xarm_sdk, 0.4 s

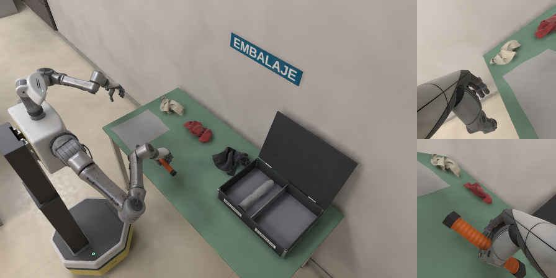R 503 -329 134, 0 0 -100, 100 0 0, 26, tips 15 29 134, 25 71 135, 7 71 135, -11 71 131. L 591 301 184, -8 0 -100, -99 -8 8, 59, tips 12 -13 134, 25 -88 135, 7 -88 135, -12 -89 132. Base. Camera -96 -1313 1603, 47 47 -75, 73 -69 2
right.set_servo_cartesian([502.9, -329.0, 133.5, 179.9, 0.0, 89.9])
right.set_gripper_position(212)
right.move_thumb(15.1, 29.1, 133.8)
right.move_index(24.7, 71.2, 135.1)
right.move_middle(6.8, 71.2, 134.9)
right.move_ring(-10.9, 70.9, 131.2)
left.set_servo_cartesian([591.4, 301.2, 183.9, 175.2, 0.2, -85.5])
left.set_gripper_position(485)
left.move_thumb(12.4, -13.1, 134.2)
left.move_index(24.6, -88.4, 135.3)
left.move_middle(6.5, -88.5, 135.3)
left.move_ring(-11.7, -88.8, 131.5)
base.move(0.0, 0.0, 0.0)

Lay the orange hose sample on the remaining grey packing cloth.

right.set_servo_cartesian([502.8, -328.9, 133.9, 179.9, -0.1, 89.9])
right.set_gripper_position(89)
right.move_thumb(14.1, 49.1, 127.8)
right.move_index(24.2, 60.3, 132.0)
right.move_middle(6.6, 65.4, 133.0)
right.move_ring(-10.6, 65.9, 129.4)
left.set_servo_cartesian([591.3, 301.3, 184.0, 175.2, 0.2, -85.5])
left.set_gripper_position(488)
left.move_thumb(12.5, -12.8, 134.2)
left.move_index(24.6, -88.6, 135.3)
left.move_middle(6.5, -88.6, 135.2)
left.move_ring(-11.7, -89.0, 131.5)
base.move(-4.5, 77.7, 0.0)
